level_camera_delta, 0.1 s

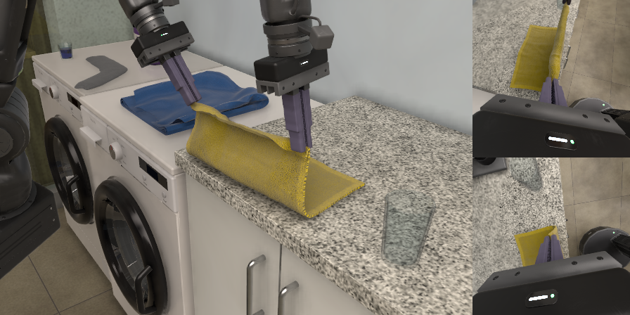R 100 322 676, 15 99 -6, -75 8 -66, 4. L -91 324 891, 47 80 -36, -74 15 -65, 4. Camera 1361, 0 46 89, 100 1 0

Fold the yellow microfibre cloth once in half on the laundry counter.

R525521521506500492496 L526522521511499488496
